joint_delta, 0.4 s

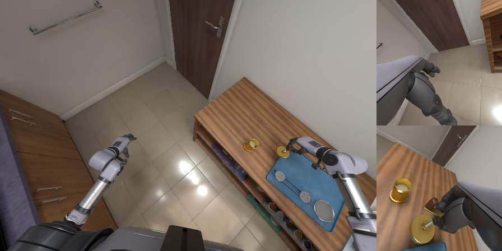R joints -10 62 95 76 -49 -26, 438 -534 191, -1 -1 -100, 91 41 -1, 0, tips 15 39 123, 21 53 125, 5 54 124, -12 43 56, -28 40 51. L joints -35 33 121 13 -46 23, 314 383 117, 0 0 -100, -100 0 0, 96, tips 15 12 123, 26 -105 124, 5 -106 125, -16 -106 122, -40 -102 103. Torso joints 580. Base. Camera 215 9 887, 36 6 -93, 16 -99 0

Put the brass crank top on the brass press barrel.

R610361571448285372500t503519492i499488495m500491496r500500500l500500500 L500500500501501500500 B500500500
